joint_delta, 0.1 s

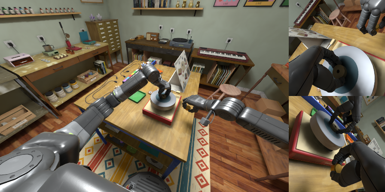R joints 75 47 -84 108 58 -38 11, 503 -87 127, 32 9 -94, 53 81 26, 18, tips 14 30 124, 23 59 123, 5 67 125, -10 43 56, -22 41 51. L joints 59 22 -45 90 50 -81 10, 543 72 146, 0 0 -100, -81 58 0, 30, tips 15 -24 124, 24 -68 125, 6 -69 126, -10 -42 56, -22 -41 51. Torso joints 328. Base. Camera 59 28 578, 69 25 -68, 34 -94 0

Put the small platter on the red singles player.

R500500500501500500500485t499511497i500499500m500491497r500500500l500500500 L496500498499497505499485t502475492i498512497m499513496r500500500l500500500 B500500500
